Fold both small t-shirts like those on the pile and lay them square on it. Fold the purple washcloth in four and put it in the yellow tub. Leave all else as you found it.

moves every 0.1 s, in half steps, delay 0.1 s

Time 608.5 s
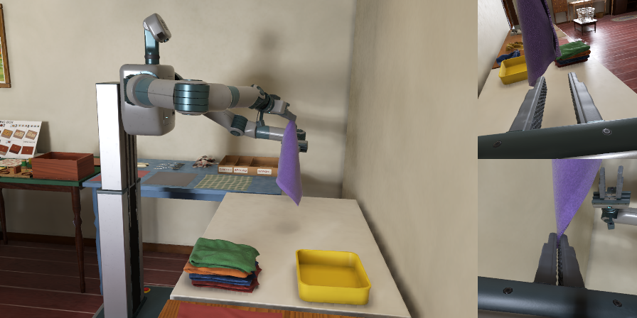C513 R557555663564537568427500569004e465525547 L560608711470522407405500531036e498582796

L488488498498504500500
R492496501500498502500 L492494499
hold
hold
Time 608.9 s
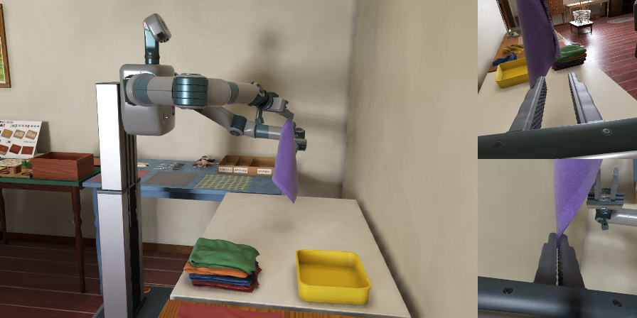C513 R555553664562537569425500566004e465522547 L557606710468521408406500533036e498582797

hold
hold
hold
R497500504 L498498502
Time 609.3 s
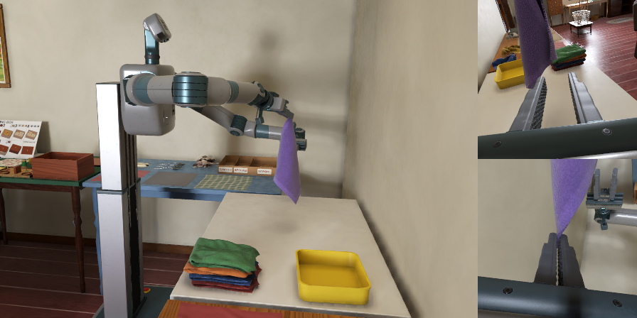C513 R555553663561538570425500566004e465521547 L557606710467521408406500533036e497582797

R497500506
hold
hold
R495498503500500498500
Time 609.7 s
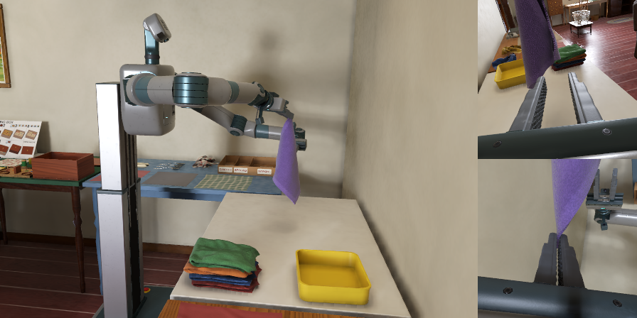C513 R555553664561538570425500566004e465522547 L557606710467521408406500533036e498582797

hold
R496498501
hold
hold
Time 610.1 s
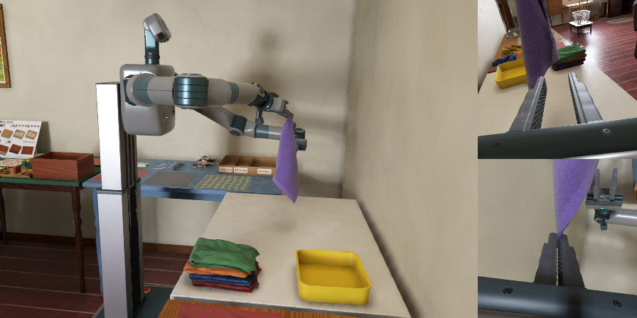C513 R555554664561537570425500566004e465523547 L557606710467521408406500533036e498582797

hold
hold
hold
hold
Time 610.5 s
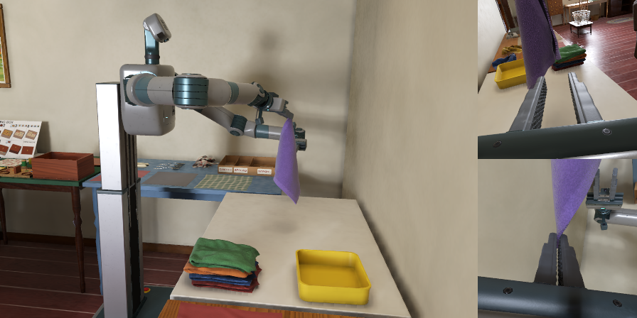C513 R555553664561537570425500566004e465522547 L557606710467521408406500533036e498582797

hold
hold
hold
hold
